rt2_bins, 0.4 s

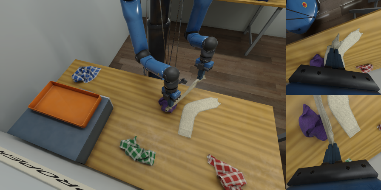R 527 -64 153, 18 6 -98, 83 52 19, 3. L 366 180 152, 25 -5 -97, 82 54 19, 3. Base. Camera 900 -262 885, -54 5 -84, 16 99 -4

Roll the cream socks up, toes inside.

0 138 135 122 124 142 128 251 138 134 122 133 136 128 252 128 128 128
